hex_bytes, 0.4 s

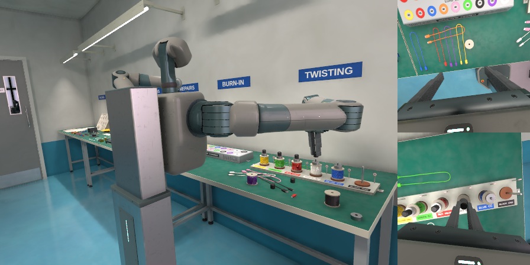R 576 324 1128, 12 99 6, 41 0 -91, 20. L -140 173 1501, 0 100 0, 68 0 -74, 128. Base. Camera 456, -1 16 99, 100 6 0

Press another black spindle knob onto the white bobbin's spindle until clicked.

7E58068D4800800800FFF800800800800800800000800800800
